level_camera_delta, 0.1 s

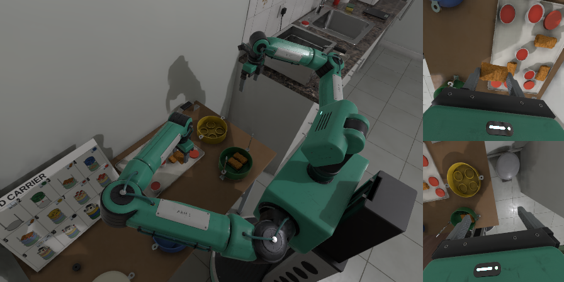R 239 723 947, -1 100 0, 65 0 76, 110. L -63 877 615, -1 100 0, -73 -1 68, 59. Base. Camera 1034, 6 78 63, 100 -8 0

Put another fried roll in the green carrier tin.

R500500500 L551475505500499499499 B500500500
